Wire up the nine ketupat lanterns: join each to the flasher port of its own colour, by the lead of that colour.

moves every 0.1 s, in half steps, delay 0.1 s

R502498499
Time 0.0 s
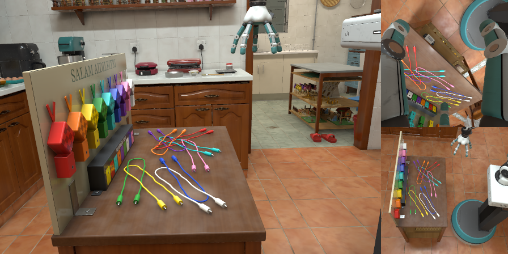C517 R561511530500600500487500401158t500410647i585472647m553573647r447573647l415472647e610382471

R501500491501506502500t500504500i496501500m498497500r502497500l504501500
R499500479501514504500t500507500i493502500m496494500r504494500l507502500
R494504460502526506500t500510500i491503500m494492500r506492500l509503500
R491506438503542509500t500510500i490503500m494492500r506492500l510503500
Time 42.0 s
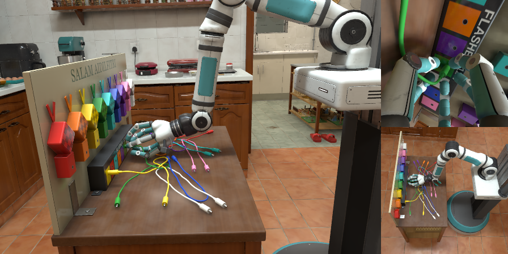C517 R448585486406533501474424559034t500474647i524492647m515520647r485520647l476492647e532466484

R528486502501500496500
R546478499503500491500
R569468492505498484500
R575462471515488474500
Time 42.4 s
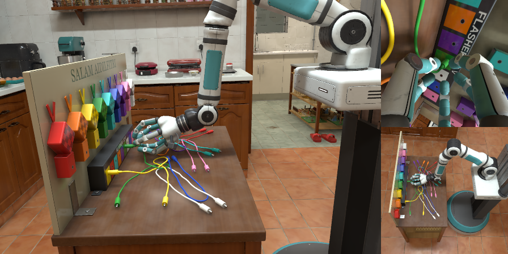C517 R455582486408538501469425558033t500475647i524492647m515520647r485520647l476492647e535460484

R565464438530474462500
R546472411542462454500
R528478393544454453500
R516484388542448454500
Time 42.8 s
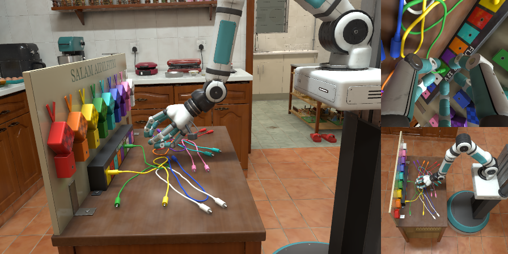C517 R468576471423563496439427530033t500475647i524492647m515520647r485520647l476492647e547442476

R512486388539444457500
R513488385535442458500
R514488381531438459500
R513486377527434458500
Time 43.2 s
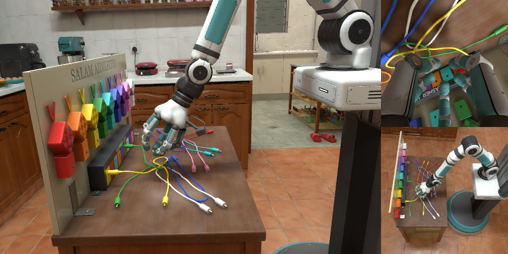C517 R472575446450586490416449480033t500475647i524492647m515520647r485520647l476492647e555434465

R513486371523434459500
R514490368517434461500
R514500381512438465500
R511512405510448470500
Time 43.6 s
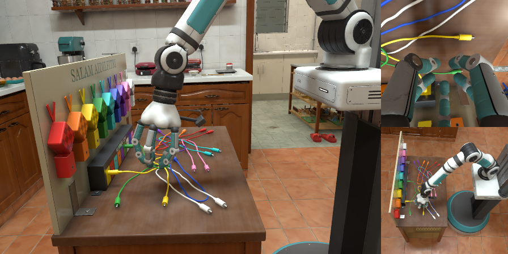C517 R475573418483598489427480434033t500475647i524492647m515520647r485520647l476492647e554438454

R506528446506468477500
R504534478502484487500
R501528498500494494500
R501514502
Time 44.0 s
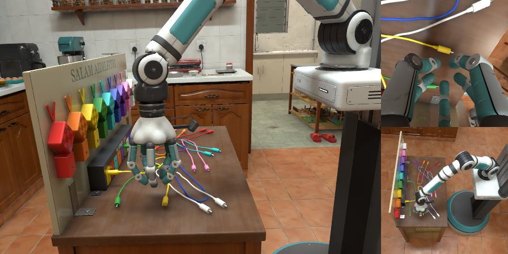C517 R477579408499600491441493419033t500475647i524492647m515520647r485520647l476492647e548449446

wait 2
R502498501
hold
R505502503
R511510507496502499500
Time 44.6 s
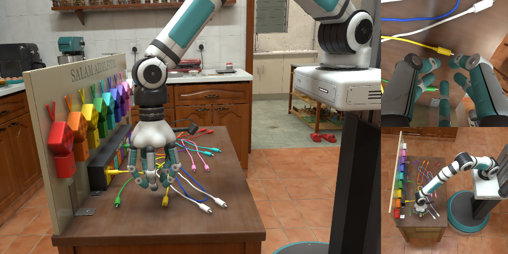C517 R477580408500600491441493419033t500475647i524492647m515520647r485520647l476492647e547450445

R517520509494502500500
R520528511492502500500
R519532509492502500500
R514530506
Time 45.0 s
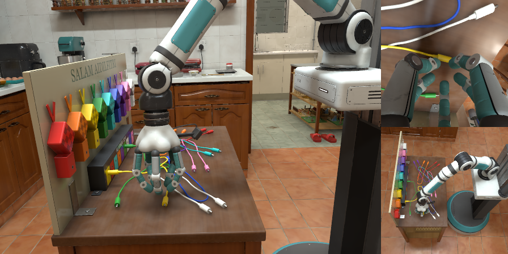C517 R480585409500599487440490421033t500475647i524492647m515520647r485520647l476492647e546451446

R509524503498500499500
R505520503
R502516501502500501500
R502508499511500501500
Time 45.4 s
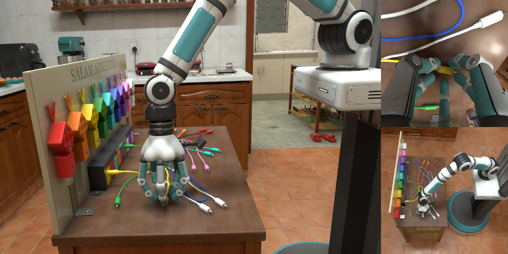C517 R481591409500599485440488421033t500475647i524492647m515520647r485520647l476492647e544453446

R504504499515500500500
R502506499515500500500
R502506499510500499500
R502502499506500500500m499499500
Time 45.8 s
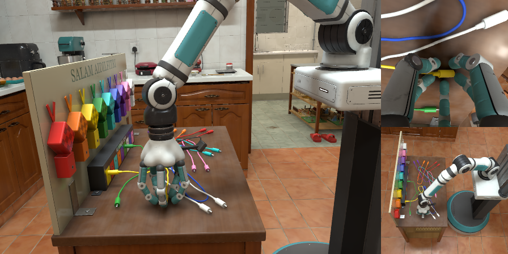C517 R481593409500600493440495420033t500476647i524492647m515521647r485520647l476492647e544455443

Rl501501500
hold
Rm500499500
hold
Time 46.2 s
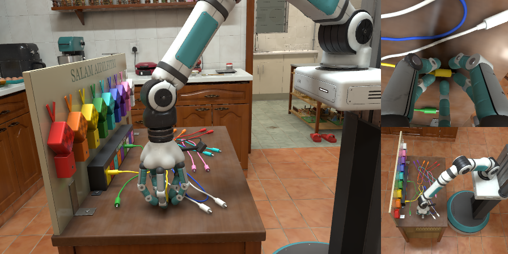C517 R481593409500600496440497420032t500476647i524492647m514520647r485520647l477492647e545456442

Rt500499500
R501492502498500501500m500501500
R499480502
R497462503497500503500
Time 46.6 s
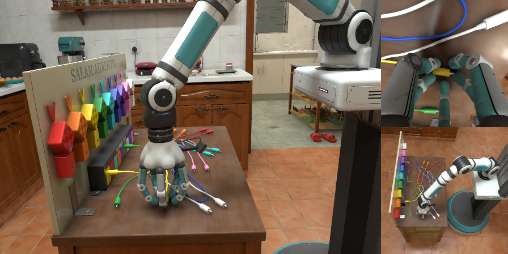C517 R481592409500600496440497420033t500475647i524492647m514519647r485520647l477493647e545456443

R493448504497500503500
R490450507496500501500t500501500
R485460507496500499500m500499500
R485476505495500497500
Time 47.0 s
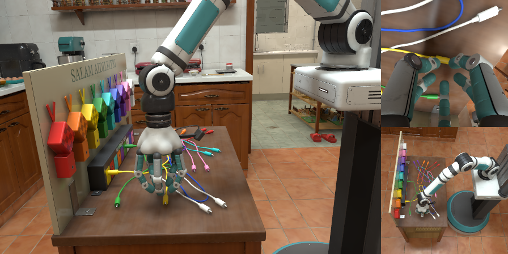C517 R480583409499600494440494420033t500475647i524492647m514520647r485520647l477493647e547450445

R490490503
R495496504
hold
hold
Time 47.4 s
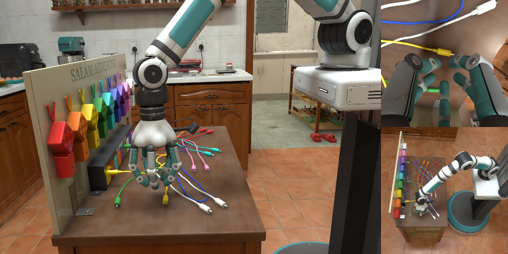C517 R477581410500600492440493420032t500476647i524492647m514519647r485520647l477493647e547450446

hold
R509508503496498499500
R515518508494494500500
R518528511492492500500
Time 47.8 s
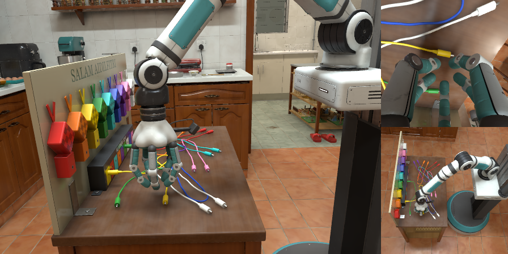C517 R478582410501599490441492420032t500476647i524492647m514519647r485520647l477493647e547450447

R519532509492492500500
R516532505494494500500
R510526505496496501500
R506520505
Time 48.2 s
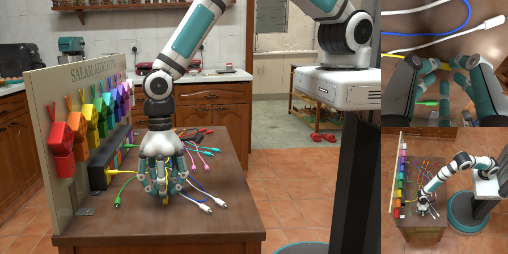C517 R481589411501599485445488417032t500476647i524492647m514519647r485520647l477493647e545452448

R502516501500500500500
R502510499506500500500
R502506499513500500500
R504506499515500502500
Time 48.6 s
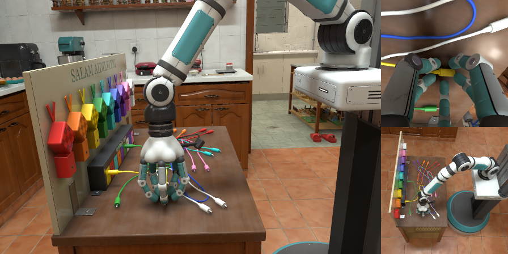C517 R481592411501599488445490417033t500476647i524492647m515520647r485520647l477493647e544454447

R504506499515500500500
hold
Rt500499500
R502500501501500502500l499499500
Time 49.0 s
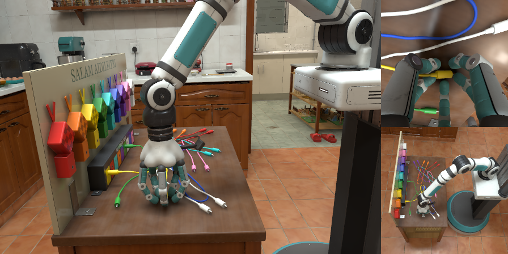C517 R481593411501600495445496416032t500476647i524492647m514520647r485520647l478493646e544456444

hold
hold
Rt500501501i498501500m499498500r502498500l501500501
R501500504t500504501i495502500m497496500r504495500l504501501
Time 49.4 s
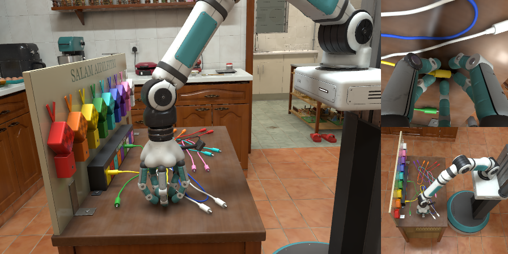C517 R481593411500600496445496416032t500476646i524492647m514520647r485520647l477493646e544455444

R502500501t500504500m499499500
R502500499t500505500i495501500r504495500l505502500
R503500497t500500499i495501499r504495499l501500499
R503500495i495501500r504495499
